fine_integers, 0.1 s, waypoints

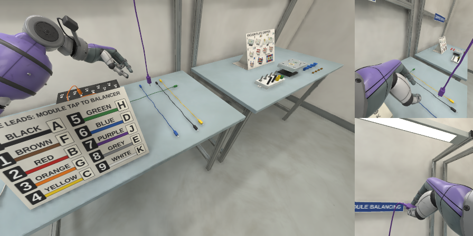R 587 49 761, 49 65 -59, 77 0 64, 2, tips 16 34 125, 16 57 125, 7 45 63, -10 43 56. L 607 195 294, -6 -64 -77, -100 9 1, 16, tips 15 -25 124, 15 -69 126, 6 -44 74, -10 -40 66. Base. Head 0 46. Camera 149 0 509, 70 0 -72, 0 -100 0
58702,4948,76127,-16980,-22190,-14280,166,1568,3409,12492,1594,5692,12531,687,4458,6306,-986,4267,5586,60723,19492,29443,17276,-18798,6220,1563,1522,-2548,12421,1513,-6857,12566,640,-4365,7434,-987,-4000,6573,0,0,0,7,7993

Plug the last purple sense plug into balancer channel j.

58725,4926,76122,-17148,-22197,-14104,0,1863,4945,11972,1879,4258,12063,683,4458,6294,-989,4270,5577,60690,19476,29460,17277,-18798,6219,1566,1536,-2537,12420,1503,-6837,12561,639,-4329,7401,-992,-4066,6514,10,7,0,13,7990
